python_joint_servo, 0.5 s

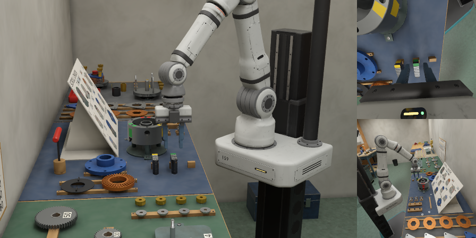R joints 8 9 129 8 40 115, 443 -34 76, 6 8 -99, -78 63 1, 36. Torso joints 439. Base. Camera 1477 1013 611, -68 -67 -29, -71 71 1
arm.servo_j([0.141, 0.150, 2.255, 0.143, 0.693, 2.005])
arm.gripper.move(0.036)
torso.move(0.439)
base.move(0.000, 0.000, 0.000)

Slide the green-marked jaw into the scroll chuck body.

arm.servo_j([0.140, 0.233, 2.287, 0.167, 0.580, 1.976])
arm.gripper.move(0.030)
